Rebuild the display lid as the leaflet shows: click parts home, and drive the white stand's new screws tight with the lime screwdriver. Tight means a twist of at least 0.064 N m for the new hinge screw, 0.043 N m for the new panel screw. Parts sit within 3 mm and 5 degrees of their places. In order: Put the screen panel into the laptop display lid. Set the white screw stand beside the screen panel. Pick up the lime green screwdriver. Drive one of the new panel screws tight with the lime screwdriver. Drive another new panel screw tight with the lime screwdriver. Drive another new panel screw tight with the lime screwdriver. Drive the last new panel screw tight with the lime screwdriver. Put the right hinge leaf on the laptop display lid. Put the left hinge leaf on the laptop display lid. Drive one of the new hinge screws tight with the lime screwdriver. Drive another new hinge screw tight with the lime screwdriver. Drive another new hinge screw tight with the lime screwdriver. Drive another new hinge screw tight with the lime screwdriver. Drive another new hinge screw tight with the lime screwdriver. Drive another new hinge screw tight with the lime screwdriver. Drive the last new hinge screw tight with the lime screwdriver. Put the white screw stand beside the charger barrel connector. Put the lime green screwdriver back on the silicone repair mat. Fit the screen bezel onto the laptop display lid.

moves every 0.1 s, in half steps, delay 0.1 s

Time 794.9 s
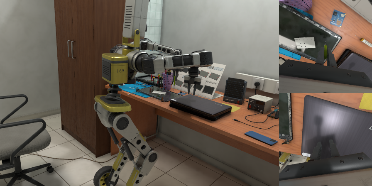C517 R596620647502600505593500464026e591547574 L570611710499600502594502466010e501543734

L417498519502388501500e430478534
L417496517500388500500e430482530
L419496517501390498500e427484527
L426498516503402499500e436486519
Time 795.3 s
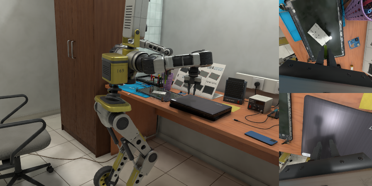C517 R596620647502600505593500464026e591547574 L551610713498600501588501547010e486539741

L440498512502418501500
L459498507502444501500
L475500504500466500500
L489500502500484500500
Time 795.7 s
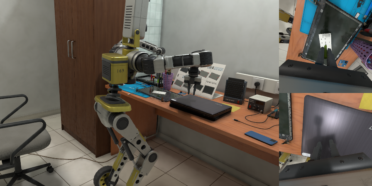C517 R596620647502600505593500464026e591547574 L540610716498600502552499585010e477538743

hold
hold
hold
hold
R497490501500500500474
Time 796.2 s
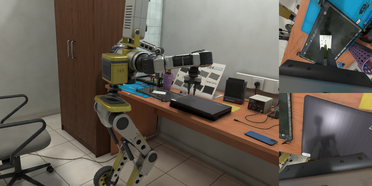C517 R596620647502600505593500464026e591547574 L539610716498600502548500587010e476538743

R493480508504498499500
R477480523511496498500
R459490543520492497500
R440512565532488495500
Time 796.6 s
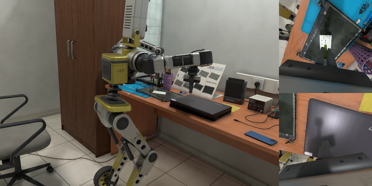C517 R592617651503599511594501466000e591546574 L539610716498600502549500587010e476538743

R424534581539484493500
R415544586541484492500
R415546588544484490500
R417550583542484490500
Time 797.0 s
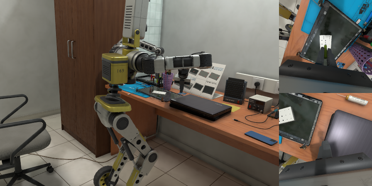C517 R576624668506592539597504477000e592554581 L539610716498600502549500587010e476538743

R424552575539486491500
R443552556530490494500
R464550536518494496500
R483538517510498497500
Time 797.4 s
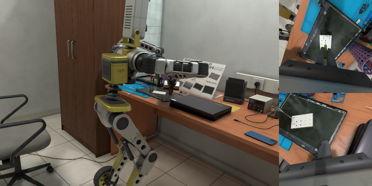C517 R562634682506580560599502487000e590570588 L539610716498600502549499587010e476538743

R495524507 L500500500500498500500
hold
R500504500
Re501494503
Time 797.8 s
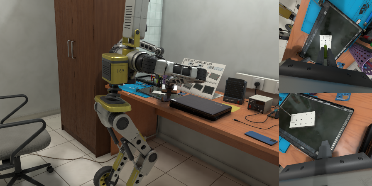C517 R561639683507578562599502487000e590573589 L539610716498600502548499588010e476538743

hold
hold
hold
R501504498
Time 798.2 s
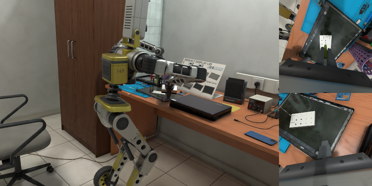C517 R561639683507578562599502487000e590572589 L539610716498600502548499588010e476538743

R501508498
R501510498
R500508500
hold
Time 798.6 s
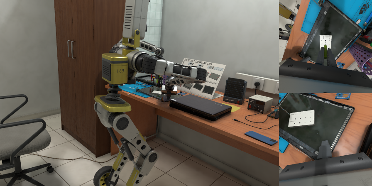C517 R561640683507578563599502487000e590573589 L539610716498600502548499588010e476538743

R498504499
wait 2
L499510502
L499520502
L502526501
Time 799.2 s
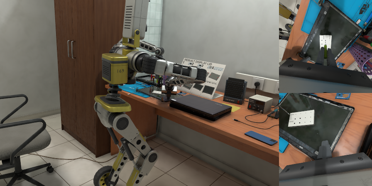C517 R561640683507578563599502487000e590574589 L539611716498600502548500588010e476539744

L502526501
L500518500
hold
L500490500
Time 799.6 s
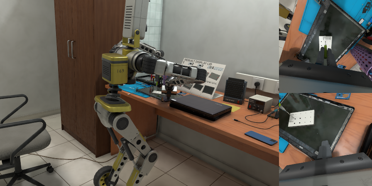C517 R561640683507578563599502487000e590574589 L539616716498600502548499588010e477540744

L500478500
L500476500
L500482500
L500490500
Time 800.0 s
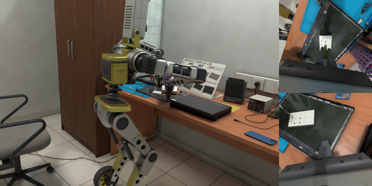C517 R561640683507578563599502487000e590574589 L539612716498600502548499588010e476539744

hold
hold
hold
hold
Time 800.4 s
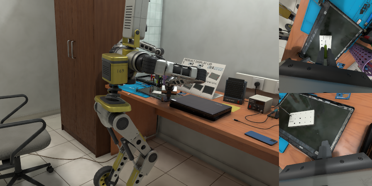C517 R561640683507578563599502487000e590574589 L539611716498600502548499588010e476539744

hold
L499496504500492500500
L497494509500478500500
L493492519501452498500e485490501
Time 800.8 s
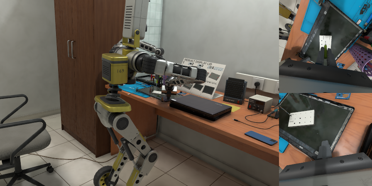C517 R561640683507578563599502487000e590574589 L539611716498600502544499590010e475539744

L490492528503428497500
L484494537503408497500
L482500543501394496500
L482500544502390494500e464502504
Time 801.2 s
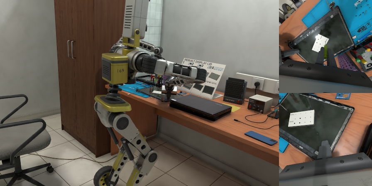C517 R561640683507578563599502487000e590574589 L536609724499600502477498597010e469538745

L482498544502388494500e464504504
L482498543502388494500e466518507
L482500544500388494500
L482500544499388496500
